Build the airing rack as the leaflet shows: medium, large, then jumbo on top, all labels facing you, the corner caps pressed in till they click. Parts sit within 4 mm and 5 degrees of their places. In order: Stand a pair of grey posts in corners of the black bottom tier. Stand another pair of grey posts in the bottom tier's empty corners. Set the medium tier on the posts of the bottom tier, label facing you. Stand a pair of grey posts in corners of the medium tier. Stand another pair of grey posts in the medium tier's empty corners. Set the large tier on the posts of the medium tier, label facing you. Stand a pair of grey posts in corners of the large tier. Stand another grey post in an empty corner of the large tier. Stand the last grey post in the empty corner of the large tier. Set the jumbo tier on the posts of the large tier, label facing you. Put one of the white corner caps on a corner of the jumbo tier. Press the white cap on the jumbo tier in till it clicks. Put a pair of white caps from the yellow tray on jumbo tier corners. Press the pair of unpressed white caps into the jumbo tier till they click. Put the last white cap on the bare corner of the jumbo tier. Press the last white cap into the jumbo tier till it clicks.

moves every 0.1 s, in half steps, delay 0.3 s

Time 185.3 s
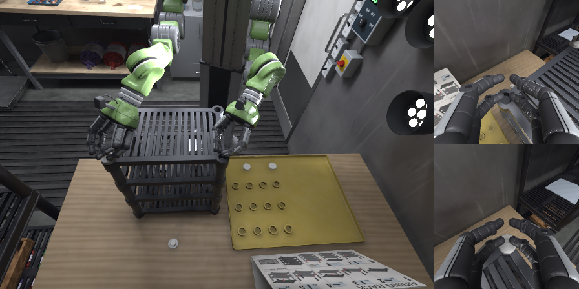C552 R430621338456558432416500555007t518488647i518512647m482512647r482488647e460603456 L510622343453559434418500558008t518512647i518488646m482488646r482512647e548630447

Rr500499500
Rm500501500 L498500501
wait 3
L497504502
L496510501
L497516500
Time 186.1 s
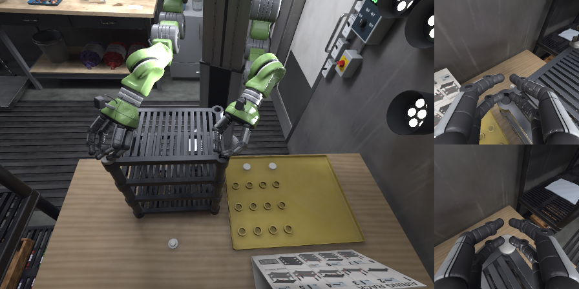C552 R429621338456558432416500555007t518488647i518512647m482512646r482488646e460603456 L510622343453559434418500558008t518512647i518488646m482488646r482512647e548630447

L497518500
L497516500
L496518501
R500502503 L497518500r500502501
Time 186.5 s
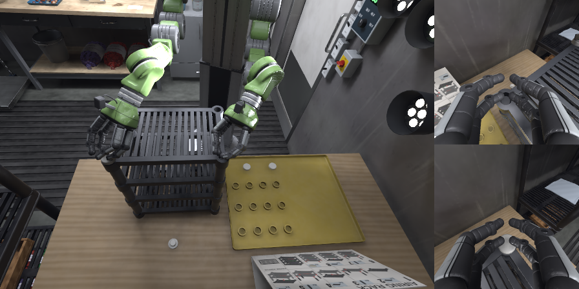C552 R429621338456558432416500555007t518488647i518512647m482512646r482488646e460603456 L509625342453559434418500558008t518512647i518488646m482488646r482511647e548631447

Rm500502501 Lm500499501r500504501
Lr500505502
L499514498
R497512500 L500508500r500506502
